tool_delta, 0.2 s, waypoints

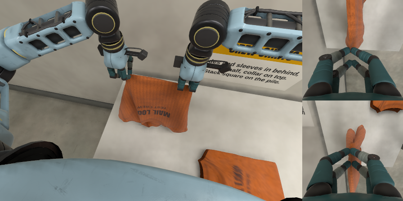R 116 382 278, 1 100 9, -21 9 -97, 0, tips 19 -12 130, 19 1 130, -19 5 131, -19 -12 130. L -98 381 323, 2 100 9, -21 9 -97, 0, tips 19 2 130, 19 -13 130, -19 -7 132, -19 4 132. Base. Head 12 60. Camera 1584, 0 87 49, 100 0 0

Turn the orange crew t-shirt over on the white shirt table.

R499499497501500500500t500511496i500483490m500482490r500519491 L500499497500500500500t500488494i500519491m500523487r500478487 B501500500 E500500
